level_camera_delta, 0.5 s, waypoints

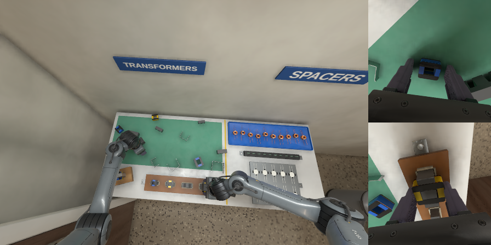R 116 892 -20, -16 99 1, -7 0 -100, 50. L -256 918 189, 0 100 0, -62 0 79, 59. Base. Head 0 69. Camera 1734, 0 93 36, 100 0 0

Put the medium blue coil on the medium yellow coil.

R500499500500500500513 L500500500500500500473 B500500500
